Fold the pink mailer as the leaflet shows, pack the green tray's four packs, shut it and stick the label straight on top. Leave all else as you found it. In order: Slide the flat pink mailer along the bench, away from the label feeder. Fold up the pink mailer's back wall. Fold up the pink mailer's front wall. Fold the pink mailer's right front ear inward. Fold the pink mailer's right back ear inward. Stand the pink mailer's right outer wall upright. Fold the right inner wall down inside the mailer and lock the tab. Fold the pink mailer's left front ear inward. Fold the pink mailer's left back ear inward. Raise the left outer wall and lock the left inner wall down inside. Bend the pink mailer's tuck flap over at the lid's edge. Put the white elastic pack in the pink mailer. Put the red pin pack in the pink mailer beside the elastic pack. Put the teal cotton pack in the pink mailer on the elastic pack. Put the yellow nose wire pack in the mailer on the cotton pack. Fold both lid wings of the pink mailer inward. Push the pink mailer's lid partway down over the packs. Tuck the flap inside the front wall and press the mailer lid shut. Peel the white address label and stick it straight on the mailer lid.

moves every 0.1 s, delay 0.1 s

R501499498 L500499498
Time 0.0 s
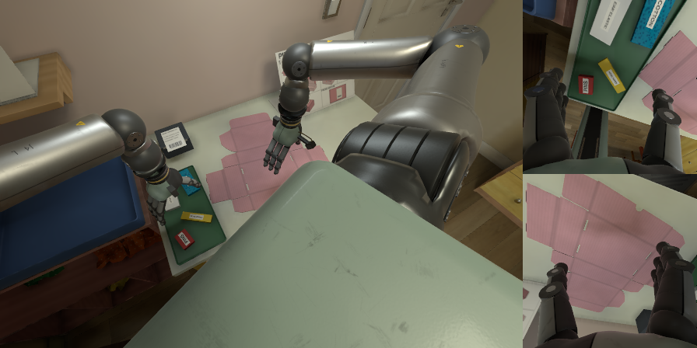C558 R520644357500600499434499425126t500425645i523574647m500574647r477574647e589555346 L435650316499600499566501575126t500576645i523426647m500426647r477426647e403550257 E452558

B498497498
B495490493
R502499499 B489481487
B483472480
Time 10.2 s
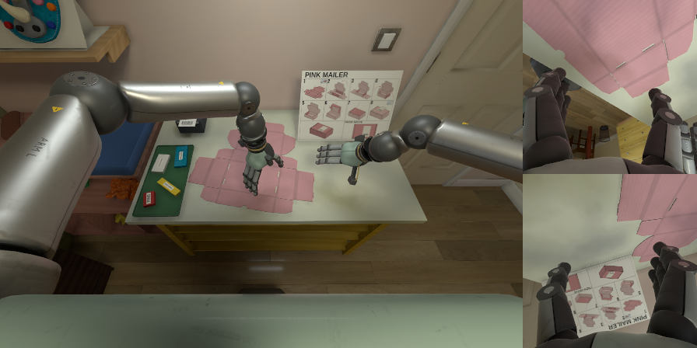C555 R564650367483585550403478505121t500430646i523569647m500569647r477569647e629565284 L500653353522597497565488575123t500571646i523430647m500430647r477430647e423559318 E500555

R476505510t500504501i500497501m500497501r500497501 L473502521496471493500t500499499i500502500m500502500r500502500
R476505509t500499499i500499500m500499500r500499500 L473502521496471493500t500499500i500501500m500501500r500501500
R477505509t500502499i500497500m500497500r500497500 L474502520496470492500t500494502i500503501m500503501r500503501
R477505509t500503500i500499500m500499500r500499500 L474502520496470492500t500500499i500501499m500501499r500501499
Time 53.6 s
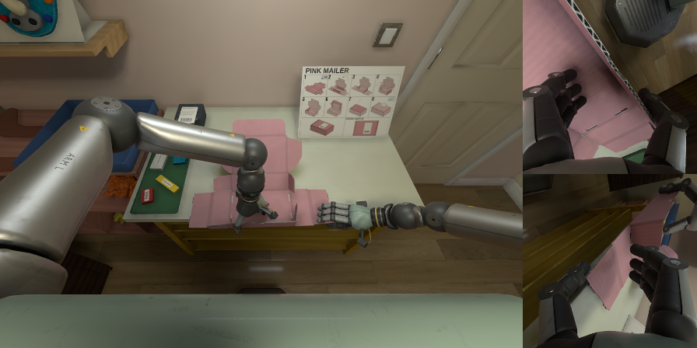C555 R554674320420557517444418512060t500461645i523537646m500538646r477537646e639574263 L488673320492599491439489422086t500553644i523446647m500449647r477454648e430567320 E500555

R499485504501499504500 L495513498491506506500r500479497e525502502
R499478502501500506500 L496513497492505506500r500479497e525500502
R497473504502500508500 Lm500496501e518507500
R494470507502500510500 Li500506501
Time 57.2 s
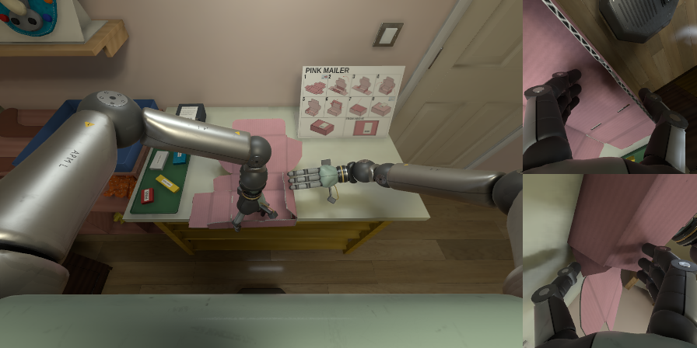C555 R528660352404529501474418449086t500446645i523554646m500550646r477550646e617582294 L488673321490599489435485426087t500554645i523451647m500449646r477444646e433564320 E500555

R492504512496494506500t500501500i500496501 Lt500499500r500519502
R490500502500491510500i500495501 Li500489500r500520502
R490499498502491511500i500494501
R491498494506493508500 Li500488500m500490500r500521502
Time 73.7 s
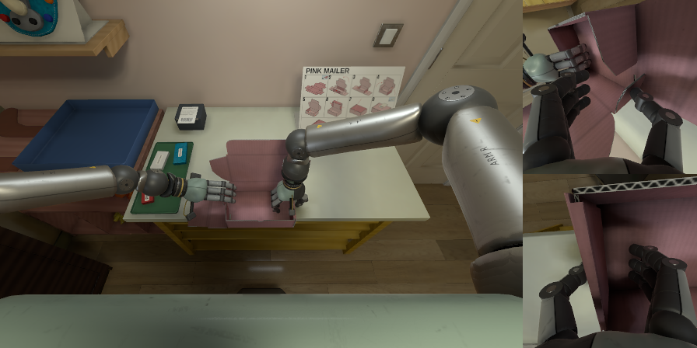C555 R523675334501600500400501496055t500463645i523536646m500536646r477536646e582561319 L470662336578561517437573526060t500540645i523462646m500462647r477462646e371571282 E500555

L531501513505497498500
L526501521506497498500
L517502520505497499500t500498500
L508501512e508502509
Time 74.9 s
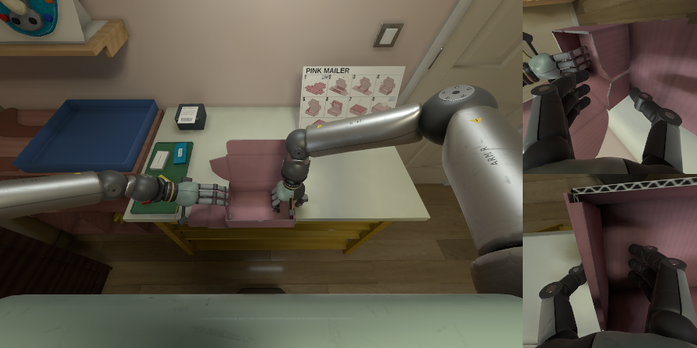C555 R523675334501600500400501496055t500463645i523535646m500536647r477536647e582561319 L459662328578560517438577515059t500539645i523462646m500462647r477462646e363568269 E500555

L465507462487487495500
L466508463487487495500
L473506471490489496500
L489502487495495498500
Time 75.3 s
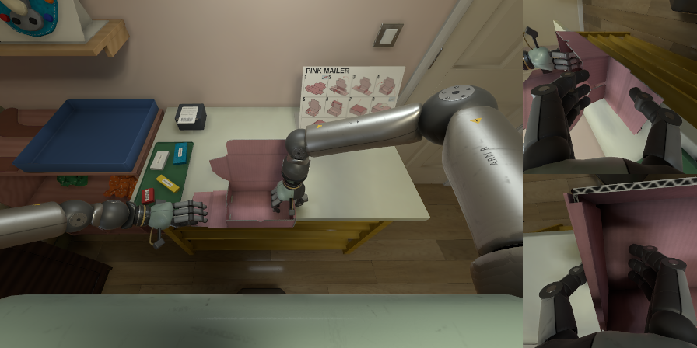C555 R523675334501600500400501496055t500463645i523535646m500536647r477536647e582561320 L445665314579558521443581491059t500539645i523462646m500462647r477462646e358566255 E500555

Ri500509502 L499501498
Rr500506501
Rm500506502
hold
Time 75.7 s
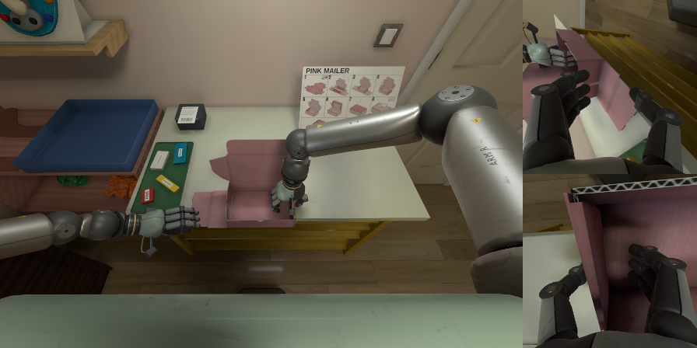C555 R523675334501600500400501496055t500463645i523535646m500536647r477536647e582561320 L442665311579557522445582484059t500539645i523462646m500462647r477462646e357565252 E500555

L499501500
L489510501
L480520501500501500500e502503507
L486521504
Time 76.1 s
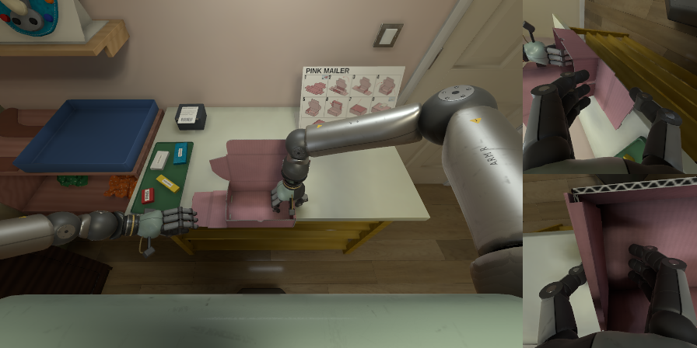C555 R523675334501600500400501496055t500463645i523536646m500536647r477536647e582561320 L438668311579557522445582484059t500539645i523462646m500462647r477462646e357565252 E500555

L500515508
L513508513
L519500518
L515489514501500498500
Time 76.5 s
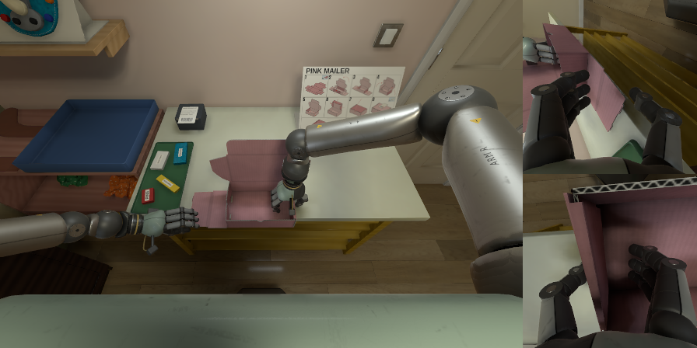C555 R523675334501600500400501496055t500463645i523536646m500536647r477536647e582561320 L440674316579557521445582485059t500539645i523462646m500462647r477462646e360570260 E500555

Rm500507501 L508480508502500495500
Ri500510502 L504474505502500492500
L505471505502500491500
Rm500507502 L507469506503500489500
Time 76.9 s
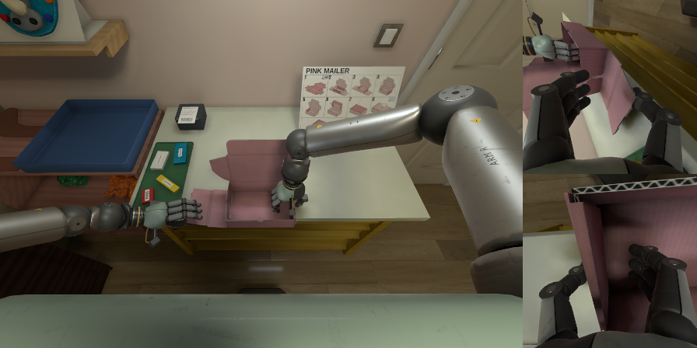C555 R523675334501600500400501496055t500463645i523536646m500536646r477536646e582561320 L443663319585548523454588487060t500540645i523462646m500462647r477462646e359568257 E500555

L510469508503500488500
Rr500505501 L514470509503500487500
L519470509504500486500t500498500
L524474509504500487500
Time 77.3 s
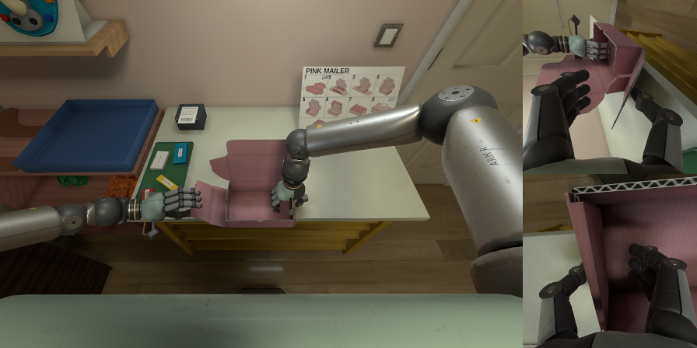C555 R523675334501600500400501496055t500463645i523536646m500536646r477536646e582561320 L449649322592530525471595492061t500541645i523462646m500462647r477462646e359568256 E500555

L528478509504500487500e506510514
L531483510503500487500
L533487510503500488500t500498500
L533496508502500492500
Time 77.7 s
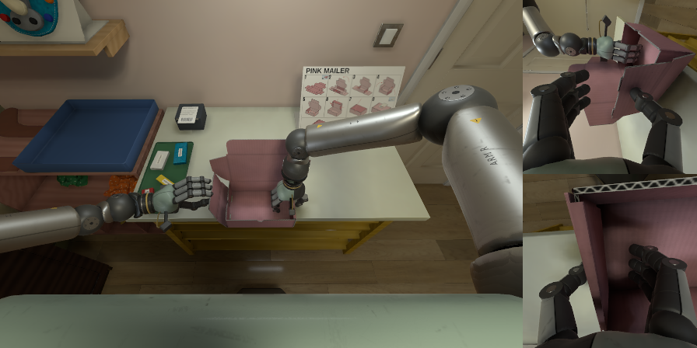C555 R523675334501600500400501496055t500463645i523536646m500536646r477536646e582561320 L462641327596511526490599497060t500540645i523462646m500462647r477462646e362574263 E500555

L532504507501500496500t500498500
Rr500504502 L532509507
L528512506500500499500
L507512504501503498500
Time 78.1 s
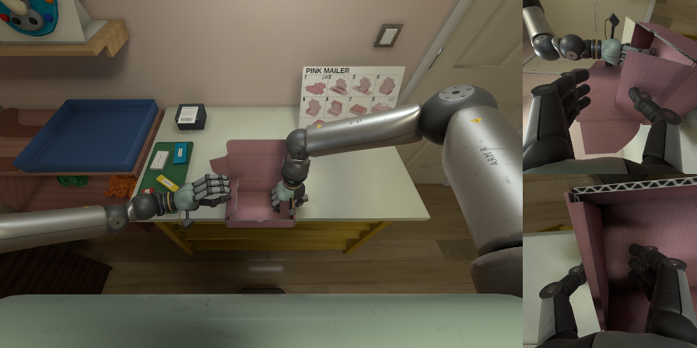C555 R523675334501600500400501496055t500463645i523536646m500536647r477536647e582561320 L475644330597507525494600498057t500537645i523462646m500462647r477462646e368582271 E500555

L485513502501506497500t500502500
L475516502501508497500
Rr500504501 L477520502500509498500t500505500
L487525502500509499500t500506501
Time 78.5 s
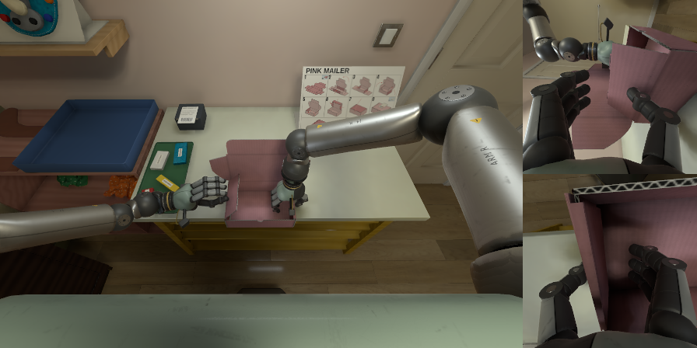C555 R523675334501600500400501496055t500463645i523536646m500536647r477536647e582561320 L467650330599502514498600500056t500536644i523462646m500462647r477462646e371586273 E500555

L497527502500510501500t500506501e519515519
L502519502499507508500
L504510501498503515500t500512501
L505501501499502519500
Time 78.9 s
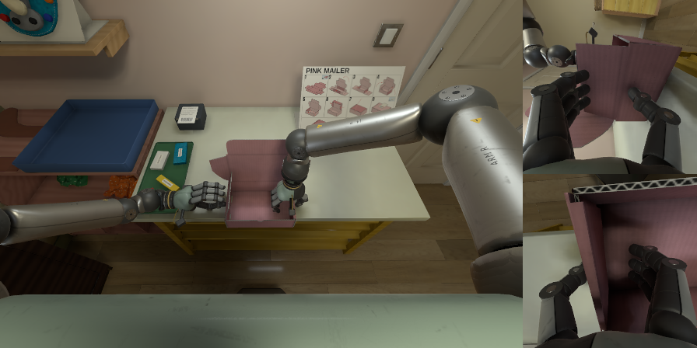C555 R523675334501600500400501496055t500463645i523536647m500536647r477536647e582561319 L466658330599512505488599499059t500539645i523462646m500462647r477462646e374584279 E500555

L504500501500502520500t500505500
L504500501500501519500t500499500
L505501501499501519500t500497500m500500499
L506502501499501519500e500479508
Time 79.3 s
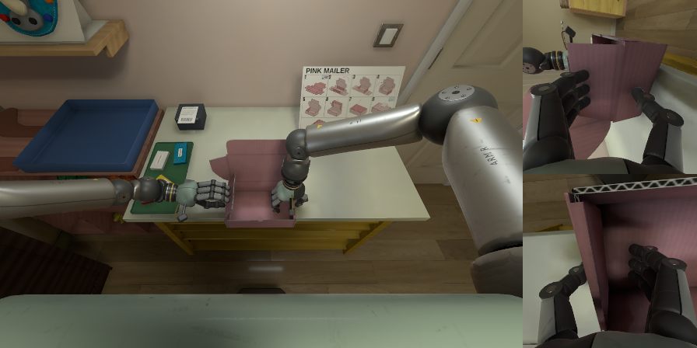C555 R523675334501600500400501496055t500463645i523536647m500536647r477536647e582561319 L468659331592540503460592499063t500542645i523462646m500461647r477462646e372571283 E500555

L507502501499501519500m500501499e502484508
L508503501500500519500i500501500e504484510
Rm500507501 L508504501500500519500i500502500e509483516
L507506501499500519500
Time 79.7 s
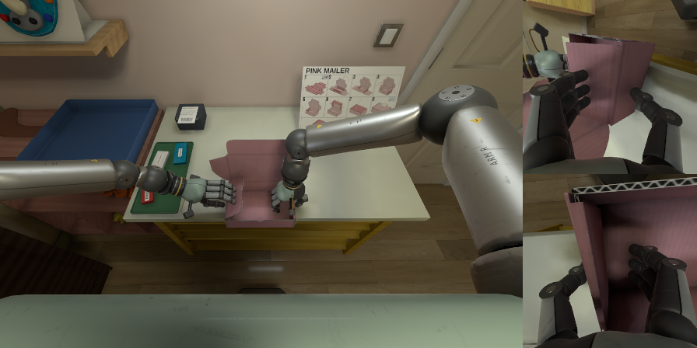C555 R523675334501600500400501496055t500463645i523536646m500536647r477536647e582561320 L470660331577564502436577499060t500540645i523461646m500462646r477462646e374563288 E500555

L507508501499500520500t500498500m500502500r500501500
L507509501500500519500t500499500i500501500m500501500r500500501
L506508502500500518500t500494499i500503500m500503500r500503500
L504506503499500516500t500493499i500503500m500503500r500504500
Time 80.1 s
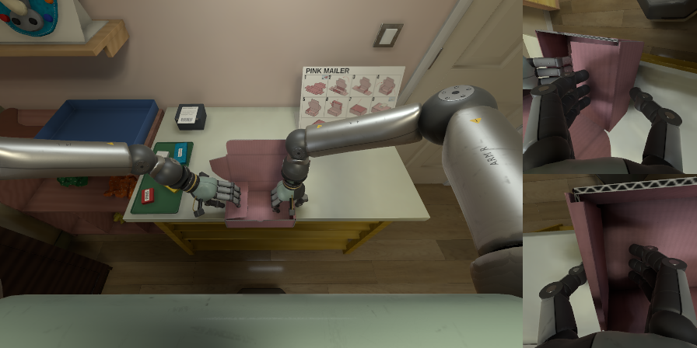C555 R523675334501600500400501496055t500463645i523536646m500536646r477536647e582561319 L472664331556583501417556499058t500538645i523462646m500463646r477463647e381559297 E500555

L504504504499500515500t500495500r500503500
Rr500503501 L504503505500500514500t500495500i500503500m500504500r500504500
L504503505500500514500t500496500i500504500m500504500r500504500
L503505504499500515500t500496500i500504500m500504501r500504500e532489522
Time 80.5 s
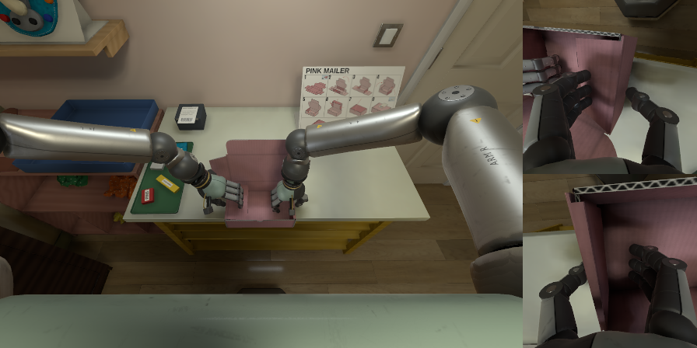C555 R523675334501600500400501496055t500463645i523536646m500536646r477536647e582561319 L472666333537593501407537499048t500532644i523465646m500467646r477466646e391555305 E500555

L502507503499500515500t500496500i500504500m500504501r500504500
L501513501500499516500t500496499i500504500m500504500r500504500e534504519
Rm500506502 L500519499500499517500i500504500m500504500r500504500e535513517
L499519497499500513500t500496500i500504500m500504500r500504500e530514513
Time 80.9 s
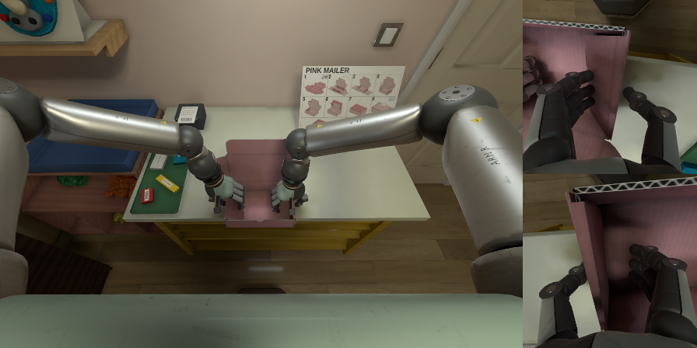C555 R523675334501600500400501496055t500463645i523536646m500536646r477536647e581561319 L472670333514599501401514498040t500528644i523470646m500471646r477470646e405555314 E500555

Rr500502501 L499514497499500508500t500497500e520507508
L498508497500500504500t500497500i500503500m500503500r500503500e508505503
L497504499t500497500i500503500m500504500r500504500e503504501
L497503500t500496500i500504500m500504500r500504500e500501500
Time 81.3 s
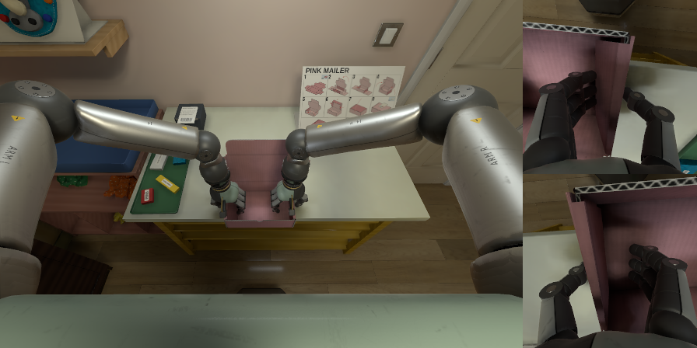C555 R523675334500600500400500496055t500463645i523536646m500536646r477536647e581561319 L471674332507600501400507498034t500525644i523473646m500474646r477473646e409557315 E500555

L497501500t500495499i500504499m500504499r500505499
Rm500505502 L497500500t500494498i500504499m500505499r500505499
L496501500t500494498i500505499m500506499r500506499
Rr500501501 L496501500t500495499i500505499m500506499r500506499
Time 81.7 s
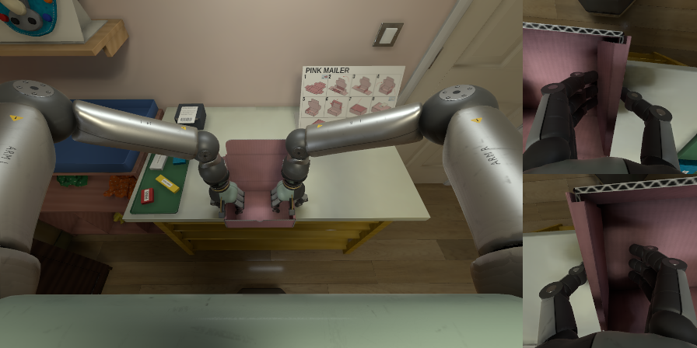C555 R523674334500600500400500496055t500463645i523536646m500536647r477536647e581560319 L470674332507600500400507498026t500519643i523476646m500476646r477476646e409557315 E500555

L496500500t500495499i500506499m500506499r500506499
L495500500t500495499m500507499r500507499
Ri500509503 L494500500t500495499i500507499m500508499r500508499
L494500500500500498500t500494498i500508498m500509498r500509498
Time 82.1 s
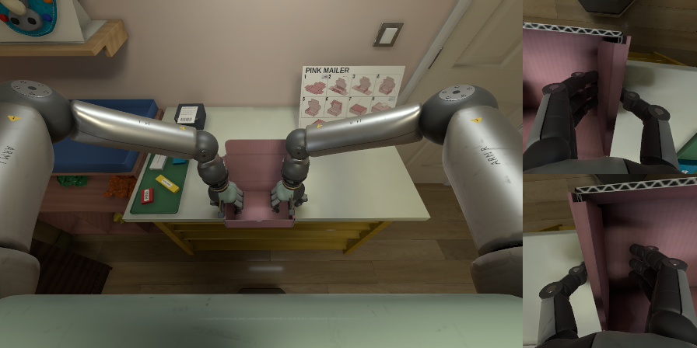C555 R522674334500600500400500496056t500463645i523537647m500537647r477538647e581560319 L470674332507600501400507498023t500517643i523476646m500476647r477476647e408557315 E500555

Ri500507502 L494500500500500496500t500492498i500509498m500510498r500510498
Rm500502501r500498500 L495500500500500495500t500491497i500509498
Ri500505502 L496499500500500495500t500491497i500509498m500510498r500510498
Rm500501501r500497500 L497499500500500492500t500490496i500509497m500510497r500510497
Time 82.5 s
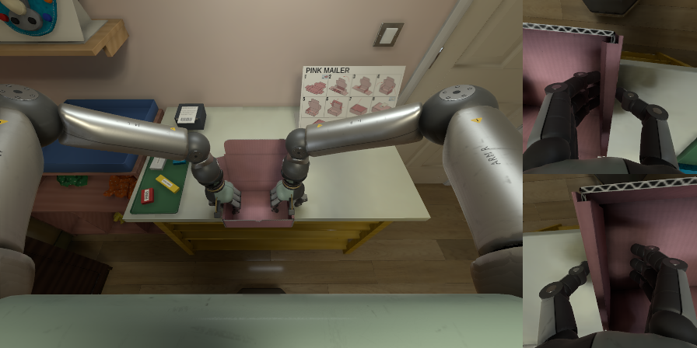C555 R522674334500600500400500496057t500463645i523538647m500538647r477538647e582560319 L469674332514599501401514499016t500514642i523480646m500480646r477480646e403557312 E500555

Ri500505502m500501501r500497500 L498498500500500489500t500490496i500509498m500510497r500510497
Ri500504502m500500501r500496500 L498498500500500488500t500489496i500509498m500510497r500510497
L499497500500500487500t500489496r500509497
Ri500504502m500500501r500496500 L499496500500500487500t500489496i500507498m500509498r500509498
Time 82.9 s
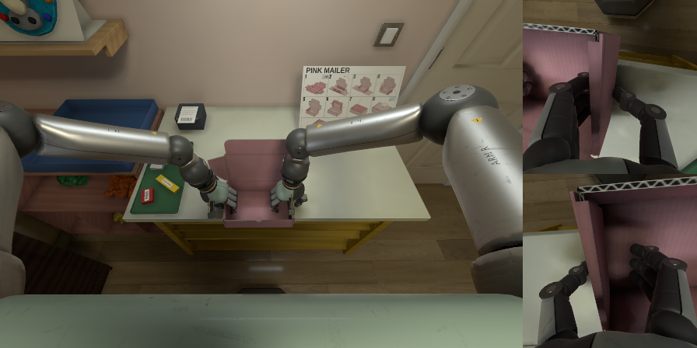C555 R522674334500600500400500496056t500463645i523537647m500537647r477537647e582560319 L468674332530595501405530498007t500511641i523486645m500486645r477486645e393560306 E500555

Ri500504502r500496500 L500496501500500488500t500488495i500507498m500508498r500509498
Rm500500501r500496500 L501497501500500492500t500486494i500506498m500508498r500508498
Ri500504502r500496500 Lt500485493i500507498m500508497r500509497
Rr500496500 Lt500484492i500508497m500509496
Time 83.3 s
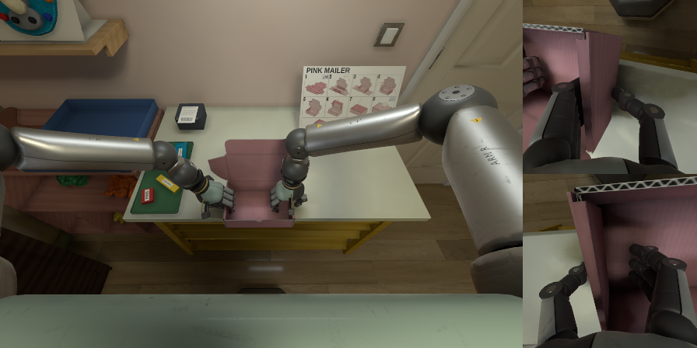C555 R522674334500600500400500496055t500463645i523536647m500536647r477537647e582560319 L468674332541591500409541498005t500510642i523487645m500488646r477488646e388562302 E500555

Rm500500501r500496500 Lt500483491i500509497m500510496r500510496
L502497500500500501500t500482491
Ri500504502 L502498500500500506500e512493510
Rr500495500 L503499500500500512500
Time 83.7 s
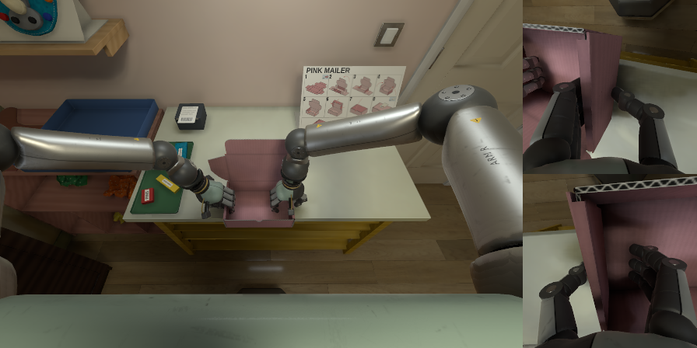C555 R523674334500600500400500496055t500463645i523536647m500536647r477536647e582561319 L468674332537593500407537498004t500510642i523488646m500488646r477488646e390561303 E500555

L503499500500500514500
L502500500500500515500
Rm500500501 L502502501500500515500
L502504501500500515500
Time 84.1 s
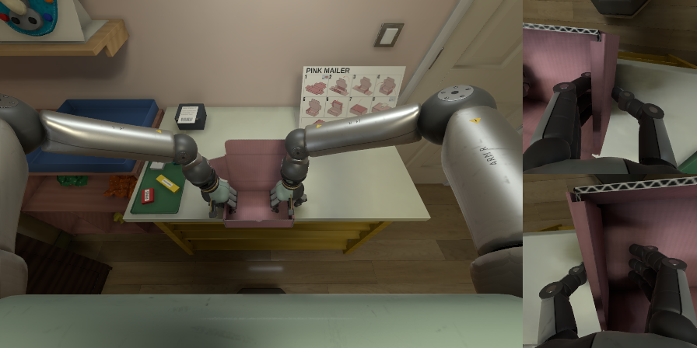C555 R522675334500600500400500496055t500463645i523536647m500536647r477536647e582561319 L468674332517599500401517499004t500510642i523488646m500488646r477488646e401558311 E500555

L501507501500500514500
L500510501500500512500
Ri500503502m500499501
Lt500483491i500509497m500510497r500510497
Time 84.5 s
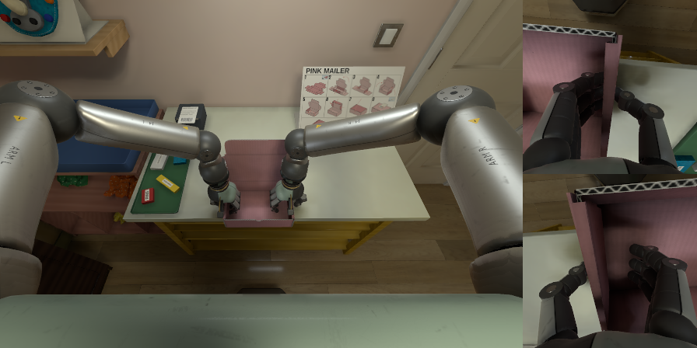C555 R522675335500600500400500496056t500463645i523537647m500537647r477535647e581561320 L468674333502600501400502499003t500510642i523489645m500489645r477489645e410557316 E500555

L498510500499499502500
hold
hold
R506500497r500497500 L498510500500500501500
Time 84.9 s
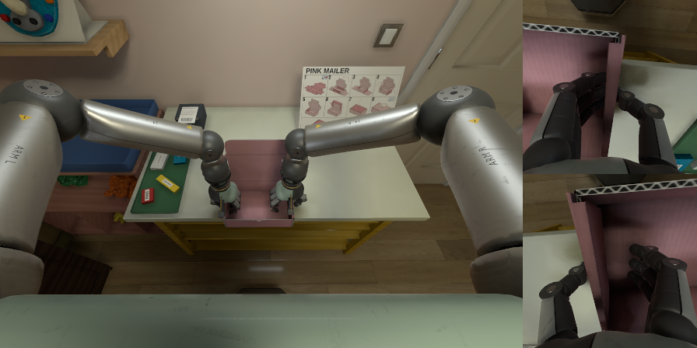C555 R522675335500600500400500496056t500463645i523536646m500537647r477535647e581561320 L468674333501600500400501499003t500511642i523489645m500489645r477489645e412557317 E500555

R505485497m500498501
R501466499i500499500m500499500r500501500e496476503
R499453499500500498500i500497499m500500499r500503500e503468501
R501451499499502502500i500497498e514469496
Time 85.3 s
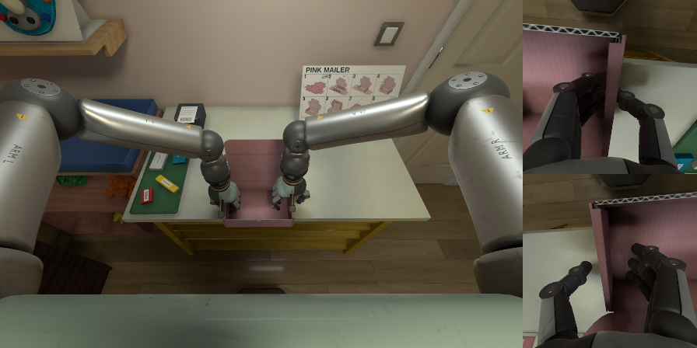C555 R523661333504600500400504496054t500463645i523538648m500535647r477533647e582552319 L468674332501600500400501499003t500511642i523489645m500490645r477489645e412557316 E500555

R504457501497504506500i500498499
R506466503494507510500
R508476503493509513500
R510479503492511516500
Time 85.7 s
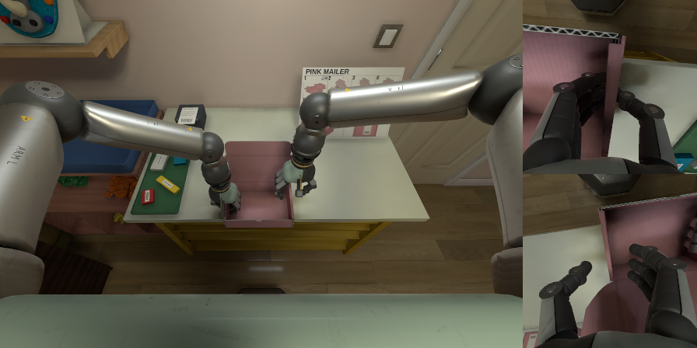C555 R525648334490599493401490506055t500463645i523536647m500536646r477535647e596546314 L468675333501600501400501499003t500511642i523489645m500490645r477489645e412558316 E500555

R511478503491513519500
R511478503491513520500
R511478503490513519500
R510479503490513519500
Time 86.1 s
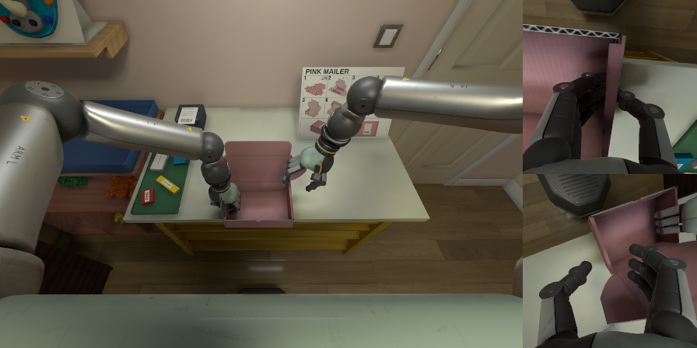C555 R529639335464592485409468526055t500463645i523536647m500536646r477535647e611548305 L468675333501600501400501499003t500511642i523489645m500490645r477489645e412558316 E500555

R509480504491513519500
R509481505491513519500
R508483507491513519500
R506486512490513520500
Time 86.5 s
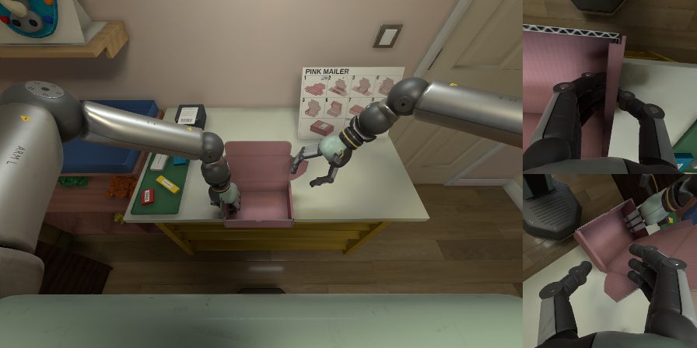C555 R532629337433573483431449551055t500463645i523536647m500536646r477535647e626555291 L468675333501600501400501499003t500511642i523490645m500490645r477489645e412558316 E500555

R504490517490513520500
R501495522491513519500
R498499527491514519500
R497501529491514519500
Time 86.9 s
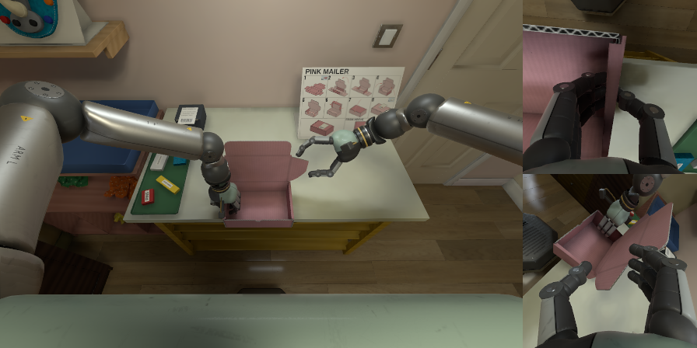C555 R533625345415551489456442568055t500463645i523536647m500536646r477535647e629561286 L468675333501600501400501499003t500511642i523490645m500490645r477490645e412558316 E500555

R496502526492512518500
R498502516495508511500
R498501506498503504500
hold
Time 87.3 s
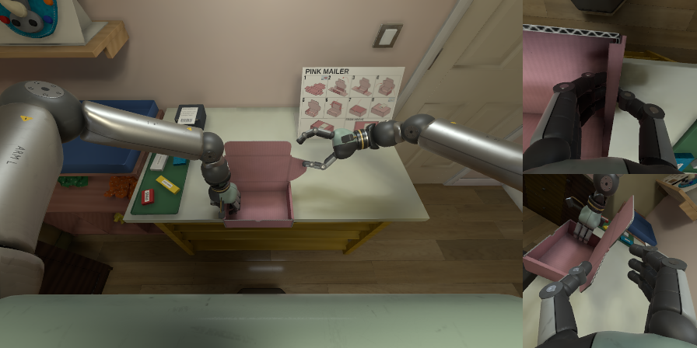C555 R532625355405531497479443579055t500463645i523536647m500536646r477535647e627571285 L468675332501600501400501499003t500511642i523490645m500490645r477490645e411558316 E500555

R498500499
hold
hold
R483500501504500500500 L498510499
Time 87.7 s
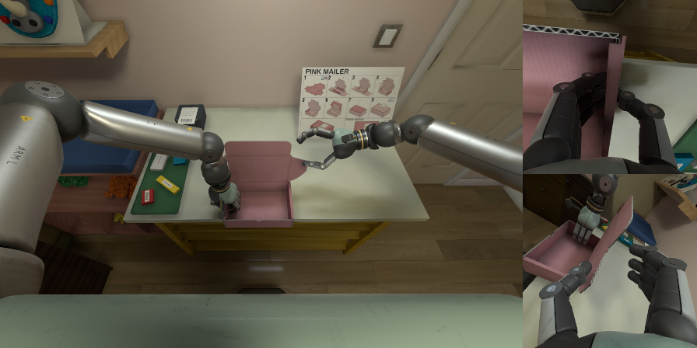C555 R532625355405531497479443579055t500463645i523536647m500536646r477535647e627571285 L468675333501600501400501499003t500511642i523490645m500490645r477490645e412558316 E500555

R467501501508500500500 L498511499
R462501501508501500500 L499512500500500500500
R467500501508501500500 L499513500
R481501501512500499500 L499513500500500500500
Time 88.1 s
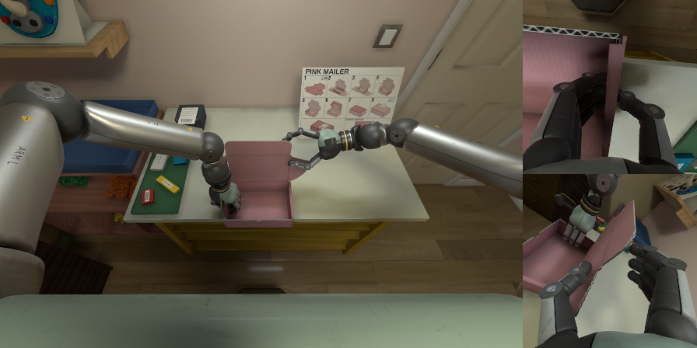C555 R519626355405531501479435573055t500463645i523536647m500536646r477535647e625574288 L469676333501600501400501499003t500511642i523490644m500490645r477490645e412558316 E500555

R493500502517500499500
R499501502519500500500
R500501503519500500500
R500502504518500500500
